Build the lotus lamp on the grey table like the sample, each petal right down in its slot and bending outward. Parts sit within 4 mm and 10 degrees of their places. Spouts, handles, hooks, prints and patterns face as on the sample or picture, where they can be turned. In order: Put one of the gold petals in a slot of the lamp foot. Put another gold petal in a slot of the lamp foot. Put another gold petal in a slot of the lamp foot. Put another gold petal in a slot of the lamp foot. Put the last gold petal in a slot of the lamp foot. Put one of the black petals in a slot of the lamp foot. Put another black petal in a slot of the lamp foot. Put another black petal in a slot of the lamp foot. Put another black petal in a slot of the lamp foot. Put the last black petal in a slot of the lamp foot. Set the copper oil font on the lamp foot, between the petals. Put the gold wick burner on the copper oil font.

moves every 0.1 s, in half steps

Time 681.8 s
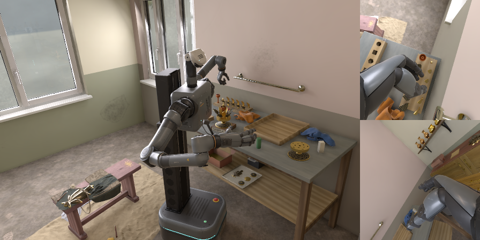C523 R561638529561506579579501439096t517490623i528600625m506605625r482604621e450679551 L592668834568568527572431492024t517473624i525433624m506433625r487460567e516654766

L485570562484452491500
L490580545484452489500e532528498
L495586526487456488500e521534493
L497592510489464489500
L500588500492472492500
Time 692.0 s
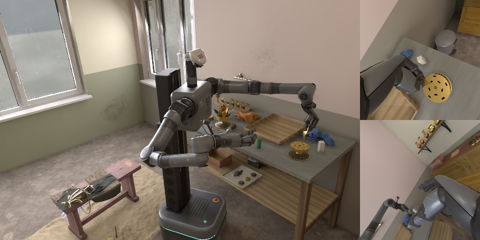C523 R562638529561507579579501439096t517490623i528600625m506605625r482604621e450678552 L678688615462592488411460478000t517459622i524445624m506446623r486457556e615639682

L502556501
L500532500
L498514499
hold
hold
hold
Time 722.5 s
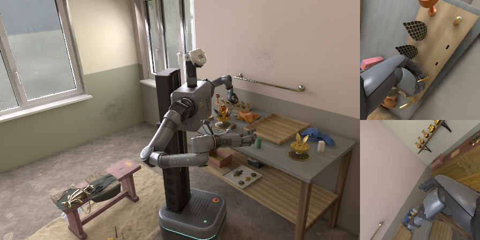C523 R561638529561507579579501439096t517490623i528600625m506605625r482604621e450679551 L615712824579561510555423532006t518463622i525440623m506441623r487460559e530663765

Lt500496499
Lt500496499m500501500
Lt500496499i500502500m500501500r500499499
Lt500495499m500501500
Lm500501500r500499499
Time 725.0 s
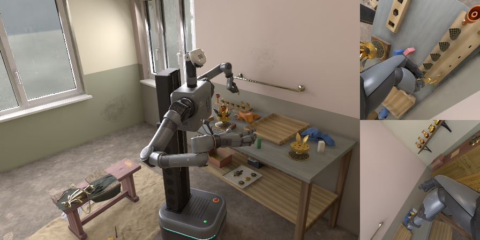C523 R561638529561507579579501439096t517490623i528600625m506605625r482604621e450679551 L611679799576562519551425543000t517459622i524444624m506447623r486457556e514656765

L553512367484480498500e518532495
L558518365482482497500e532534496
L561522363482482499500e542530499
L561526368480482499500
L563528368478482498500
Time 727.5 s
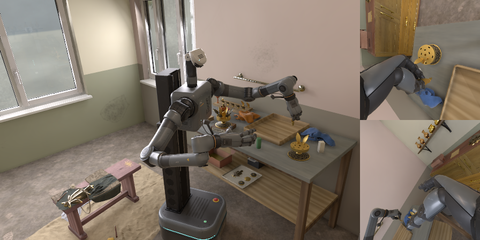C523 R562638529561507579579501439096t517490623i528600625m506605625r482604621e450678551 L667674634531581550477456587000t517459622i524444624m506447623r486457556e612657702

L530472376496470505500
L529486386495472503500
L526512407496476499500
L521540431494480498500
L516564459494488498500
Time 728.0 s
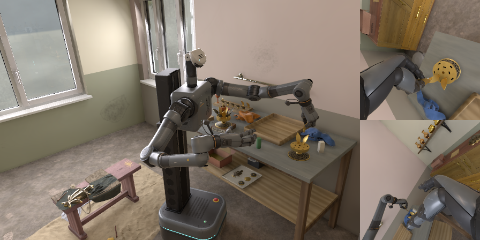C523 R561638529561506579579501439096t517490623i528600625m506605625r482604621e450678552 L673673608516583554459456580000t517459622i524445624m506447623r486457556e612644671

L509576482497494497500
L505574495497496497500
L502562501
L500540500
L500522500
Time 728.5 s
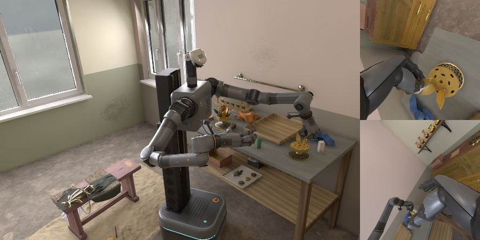C523 R562638529561507579579501439096t517490623i528600625m506605625r482604621e450679551 L675691604513584553453458578000t517459622i524445624m506447623r486457556e610651669

L500508500
hold
hold
hold
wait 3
L498502499501502502500
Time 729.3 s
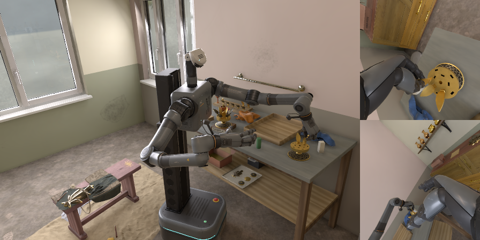C523 R562638529561507579579501439096t517490623i528600625m506605625r482604621e450679551 L675693604514584553454458578000t517459622i524445624m506447623r486457556e610651670

L497504497504506507500
L495506495506510510500
L495506495507510512500
L497506497506506510500
L501506498
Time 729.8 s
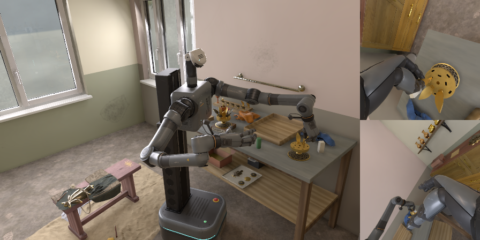C523 R561638529561507579579501439096t517490623i528600625m506605625r482604621e450678551 L674695603510582556463451579000t517459622i524445624m506447623r486457556e608648664

L502508501
L504506501
L502508501
L500510500
L498510501
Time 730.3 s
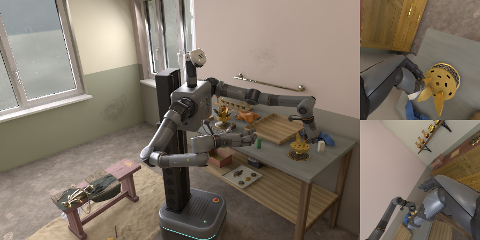C523 R561638529561507579579501439096t517490623i528600625m506605625r482604621e450679551 L674698603510582556463451579000t517459622i524445624m506447623r486457556e608648663

L499510502
L500510500
L500510500
L500508500
hold
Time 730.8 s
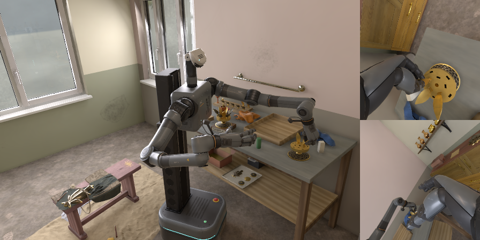C523 R561638529561507579579501439096t517490623i528600625m506605625r482604621e450678551 L674700603510582556463451579000t517459622i524445624m506447623r486457556e608649663

hold
hold
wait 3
Lt501490497i499506498m500505498
L499500502t501500500i500501500m500501500
Lt500501500i500499500m500499500
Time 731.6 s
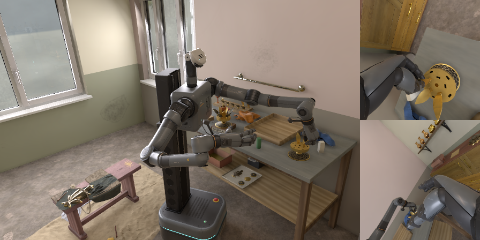C523 R561638529561506579579501439096t517490623i528600625m506605625r482604621e450679551 L674700603510582556463451579000t517460623i524444624m506447623r486457556e608649663

Lt500501500i500498500m500498500
Lt500501500i500498500m500497500
Lt500502500i500497500m500497500
Lt500510500i501491500m500490500r500501504
Lt500510500m500490501r500501505
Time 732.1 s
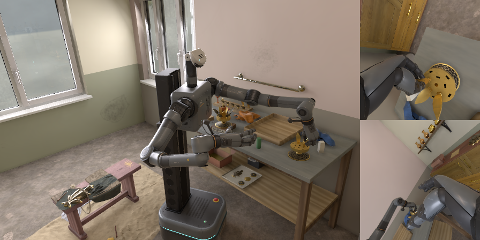C523 R561638529561507579579501439096t517490623i528600625m506605625r482604621e450679551 L674700603510582556463451579007t517464623i525439624m506442623r487458557e608649663

Lm500492501r500500506
Lt500504501m500496501r500501506
L501496498t500502501r500501505
L504488493
L508478488r500501502
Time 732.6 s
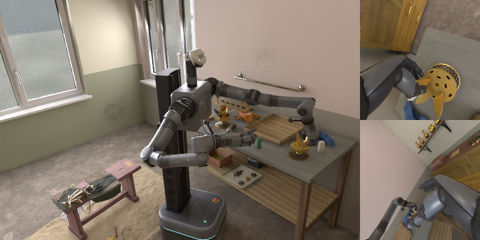C523 R562638529561507579579501439096t517490623i528600625m506605625r482604621e450679551 L674699602510582556463451579023t517473624i525433624m506433624r487459566e608648662

L511464482
L513450477498502499500
L506446472491502502500
L496450468486502506500
L486468459476500512500
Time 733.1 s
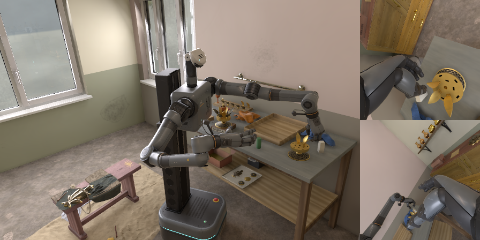C523 R561638529561507579579501439096t517490623i528600625m506605625r482604621e450679551 L676687596509586551465455582023t517473624i525433624m506433624r487460567e603632652

L475484449467500516500
L475492456462496518500
L481492472460492518500
L492486500462486517500
L502478530467482514500
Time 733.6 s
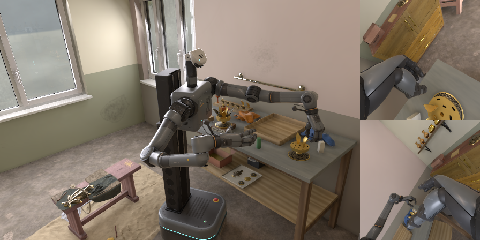C523 R562638529561507579579501439096t517490623i528600625m506605625r482604621e450679551 L670684586493598520465479591023t517473624i525433624m506433624r487460567e608644662

L510472563473480509500
L514470593479478507500
L515470620485478502500
L511470640492480500500
L502472650497484497500
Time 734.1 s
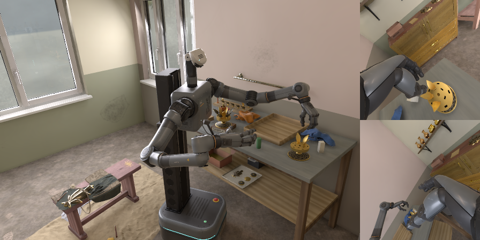C523 R562638529561507579579501439096t517490623i528600625m506605625r482604621e450679551 L673675612489599500448494585023t517473624i525433624m506433624r487460567e611660690

L496470657501488496500
L489474661505490495500
L483476667506490493500
L477482668505488495500
L473488667505486495500
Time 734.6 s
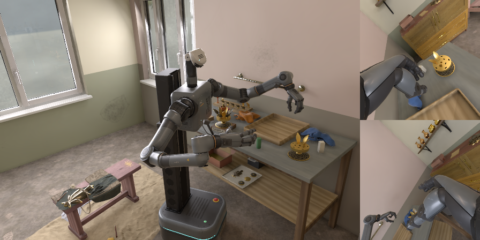C523 R562638529561507579579501439096t517490623i528600625m506605625r482604621e450679551 L669669655496600501438496579023t517473624i525433624m506433624r487460567e602665724

L471498666503484497500e427512606
L468506668503482497500e415516597
L466518669501478498500e406520586
L463526666501472498500e397526573
L462538662499466498500e391534557
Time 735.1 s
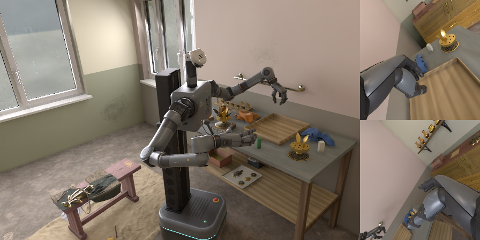C523 R561638529561507579579501439096t517490623i528600625m506605625r482604621e450679551 L660671699500600501424499565023t517473624i525433624m506433624r487460567e578671749

L463546656497462497500e389538540
L464556652496458499500e392540524
L466564646494454498500e396542509
L466570638495450495500
L468568630496448493500
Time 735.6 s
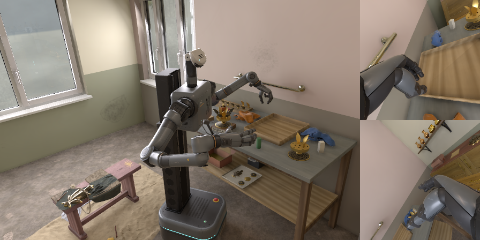C523 R562638529561507579579501439096t517490623i528600625m506605625r482604621e450679551 L650686738504600496405505531023t517473624i525433624m506433624r487460567e549682754

L468564624496450491500
L470560618499450487500
L471554612500452484500
L470544608501454482500
L469530604504456478500
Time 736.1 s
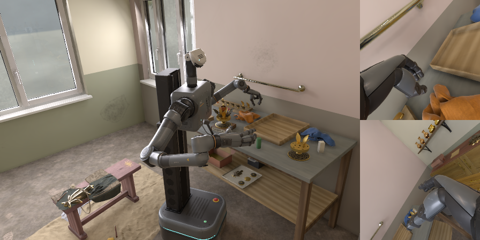C523 R561638529561507579579501439096t517490623i528600625m506605625r482604621e450679551 L642699769519598499403519487023t517473624i525433624m506433624r487460567e530690747

L469518599507460475500e469540448
L466500592509464474500e489550433
L462490587511466474500e495544434
L457478581516468473500e501540436
L452474576517470476500e498530448
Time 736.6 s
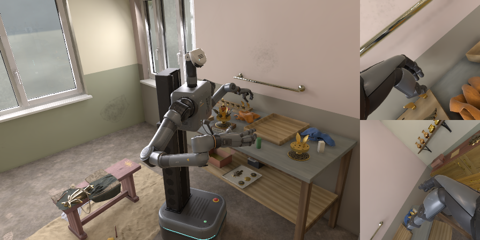C523 R562638529561507579579501439096t517490623i528600625m506605625r482604621e450679551 L632698794540590517419544460023t517473624i525433624m506433624r487460567e526701732

L446480566517474482500
L448492554516480488500
L459516536512486493500
L473534522509492498500
L487538509
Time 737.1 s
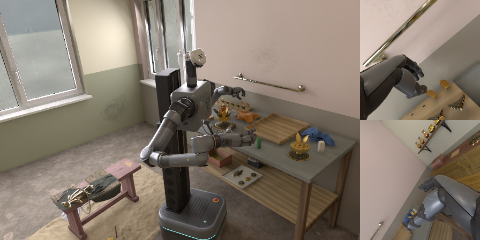C523 R561638529561507579579501439096t517490623i528600625m506605625r482604621e450679551 L620698807545582535432557454023t517473624i525433624m506433624r487460567e522704724

L495530503
L500518500
L500506500
hold
hold
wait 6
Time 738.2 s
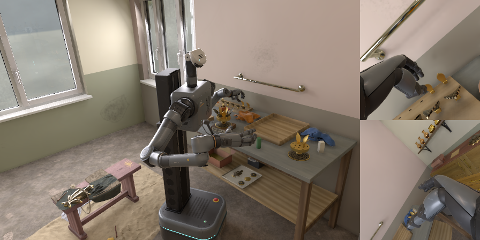C523 R561638529561507579579501439096t517490623i528600625m506605625r482604621e450679551 L620702808545582535432557454023t517473624i525433624m506433624r487460567e521704723

L499502504
L500506508501498498500
L503514511
L506520514502500499500
L512524516502500499500e504498509
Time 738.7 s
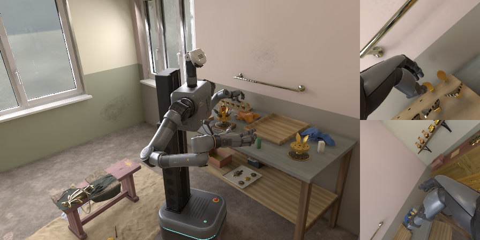C523 R561638529561507579579501439096t517490623i528600625m506605625r482604621e450679551 L621706810545581537433558454023t517473624i525433624m506433624r487460567e522704723

L515528514t500496500i500502500m500503500e506498510
L513526512t500494500i500504500m500505500
L510520509m500505500
L507514506t500495500i500504500m500505500
L505508504t500495500i500504500m500505500
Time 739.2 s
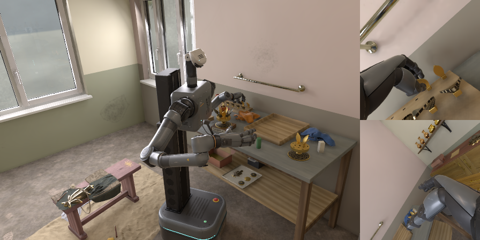C523 R561638529561507579579501439096t517490623i528600625m506605625r482604621e450679551 L624711813545581537433558454013t517467624i525437624m506439625r487460567e523704725

Lt500495500i500504500m500505500
Lt500495500i500504500m500505500
Lt500495500i500504500m500505500
Lt500495500i500504500m500505500
Lt500499500i500505500m500500499
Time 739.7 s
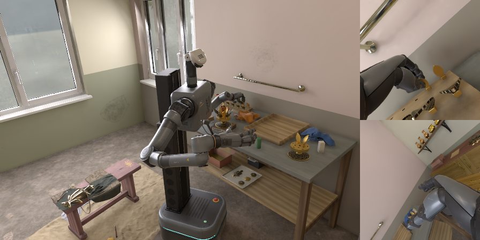C523 R561638529561507579579501439096t517490623i528600625m506605625r482604621e450679551 L624711813546581537433558454001t517462625i524443625m506445626r487460567e524704725

Lt501493498i500502499m500503498
Lt502483493i500506497m500508496r500499498
Lt503475489i499510495m500512494r500500497
Lt503474488i499512495m500513493
L500496500r500500497
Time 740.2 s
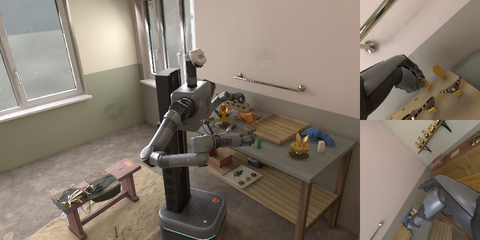C523 R561638529561507579579501439096t517490623i528600625m506605625r482604621e450679551 L624711813545581537433558454000t517459623i524443624m506445624r487460564e524704725

L500490500r500500497
L498478499r500500497
L495468496r500500497
L489452493
L485440488r500499497
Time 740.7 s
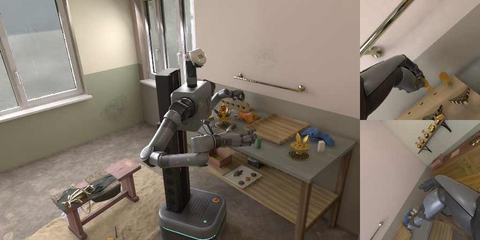C523 R562638529561507579579501439096t517490623i528600625m506605625r482604621e450679551 L622703812545581537433558454000t517459623i524443624m506446624r487460559e524704726

L480430482e486494505
L474426480e481492507
L476430481r500499499e485492508
L480442484e489494509
L484458489
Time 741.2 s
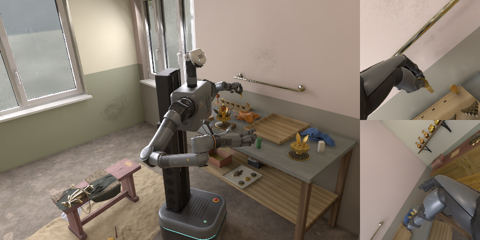C523 R561638529561507579579501439096t517490623i528600625m506605625r482604621e450679551 L616686807545581537433558454000t517459623i524443624m506446624r487458557e520702727

L489474493
L497488497
hold
hold
hold
B500500501
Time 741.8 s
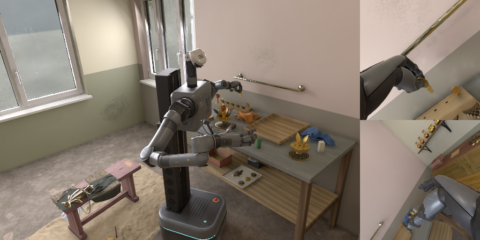C523 R562638529561507579579501439096t517490623i528600625m506605625r482604621e450679551 L616683807545581537433558454000t517459623i524443624m506446624r487458557e520701728

B500500511
B500500528
R502500501 L498500501 B500500547
R503500503 L497500503500498500500 B501500559
B501500561
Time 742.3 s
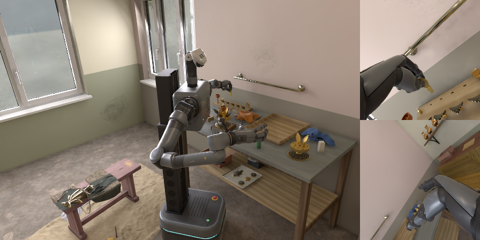C523 R579638539549507587587501451096t517490623i528600625m506605625r482604621e463679546 L593683822539581543440558445000t517459623i524443624m506446624r487458557e511702730

B500500556
B500500544
B500500527
R499500498 L501498498
R499500496 L505498497
